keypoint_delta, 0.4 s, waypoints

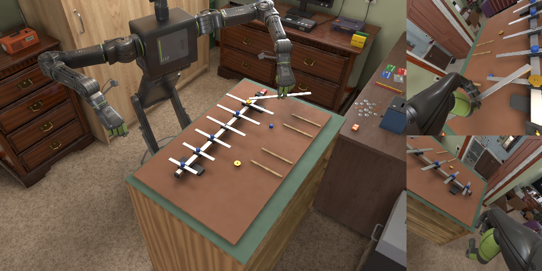R -368 913 953, 0 100 0, 76 0 -66, 15, tips 18 26 107, 17 68 107, 6 43 74, -10 40 66, -21 39 60. L 344 944 1236, 1 100 0, -10 1 99, 9, tips 15 -35 125, 24 -59 126, 7 -59 125, -10 -42 56, -22 -42 51. Base. Camera 1926, -2 70 72, 100 3 0

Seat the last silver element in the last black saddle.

R500500500497500504503500498t500500501i500500500m500500500r500500499l501500500 L453498550508500491489500511t502482494i498509497m499509496r500499499l500500499 B500500500
